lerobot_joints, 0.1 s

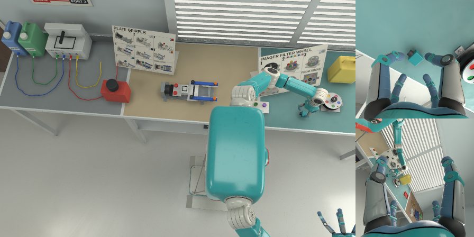R joints 41 42 9 97 128 -89 28, 420 -233 531, -10 99 -7, 92 12 36, 126, tips 0 -73 123, 72 0 123, 0 72 123, -72 0 123. L joints 31 46 -30 81 -126 90 105, 477 390 83, 1 0 -100, 14 99 0, 58, tips 0 36 123, 36 0 123, 0 -36 123, -36 0 123. Torso joints 616. Base. Camera -154 -314 1814, -9 32 -94, 99 9 -6
{"right_j1.pos": 40.6, "right_j2.pos": 42.1, "right_j3.pos": 9.0, "right_j4.pos": 96.8, "right_j5.pos": 128.4, "right_j6.pos": -88.9, "right_j7.pos": 28.4, "right_grip.pos": 100, "right_thumb_x.pos": 0.0, "right_thumb_y.pos": -72.6, "right_thumb_z.pos": 123.2, "right_index_x.pos": 72.4, "right_index_y.pos": 0.0, "right_index_z.pos": 123.3, "right_middle_x.pos": 0.0, "right_middle_y.pos": 72.4, "right_middle_z.pos": 123.3, "right_ring_x.pos": -72.4, "right_ring_y.pos": 0.0, "right_ring_z.pos": 123.3, "left_j1.pos": 31.5, "left_j2.pos": 46.1, "left_j3.pos": -30.5, "left_j4.pos": 81.4, "left_j5.pos": -125.7, "left_j6.pos": 90.1, "left_j7.pos": 104.8, "left_grip.pos": 46, "left_thumb_x.pos": 0.0, "left_thumb_y.pos": 35.5, "left_thumb_z.pos": 123.0, "left_index_x.pos": 35.7, "left_index_y.pos": 0.0, "left_index_z.pos": 123.2, "left_middle_x.pos": 0.0, "left_middle_y.pos": -35.7, "left_middle_z.pos": 123.4, "left_ring_x.pos": -35.7, "left_ring_y.pos": 0.0, "left_ring_z.pos": 122.9, "t1.pos": 615.6, "forward.pos": 0.0, "left.pos": 0.0, "turn_left.pos": 0.0}

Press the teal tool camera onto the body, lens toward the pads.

{"right_j1.pos": 40.6, "right_j2.pos": 42.1, "right_j3.pos": 9.0, "right_j4.pos": 96.8, "right_j5.pos": 128.5, "right_j6.pos": -88.9, "right_j7.pos": 28.4, "right_grip.pos": 100, "right_thumb_x.pos": 0.0, "right_thumb_y.pos": -72.5, "right_thumb_z.pos": 123.2, "right_index_x.pos": 72.3, "right_index_y.pos": 0.0, "right_index_z.pos": 123.3, "right_middle_x.pos": 0.0, "right_middle_y.pos": 72.3, "right_middle_z.pos": 123.3, "right_ring_x.pos": -72.3, "right_ring_y.pos": 0.0, "right_ring_z.pos": 123.3, "left_j1.pos": 31.9, "left_j2.pos": 45.6, "left_j3.pos": -31.0, "left_j4.pos": 80.4, "left_j5.pos": -126.0, "left_j6.pos": 90.1, "left_j7.pos": 104.3, "left_grip.pos": 46, "left_thumb_x.pos": 0.0, "left_thumb_y.pos": 35.3, "left_thumb_z.pos": 122.9, "left_index_x.pos": 35.8, "left_index_y.pos": 0.0, "left_index_z.pos": 123.1, "left_middle_x.pos": 0.0, "left_middle_y.pos": -35.8, "left_middle_z.pos": 123.4, "left_ring_x.pos": -35.8, "left_ring_y.pos": 0.0, "left_ring_z.pos": 122.8, "t1.pos": 615.6, "forward.pos": 0.3, "left.pos": 0.0, "turn_left.pos": 0.0}
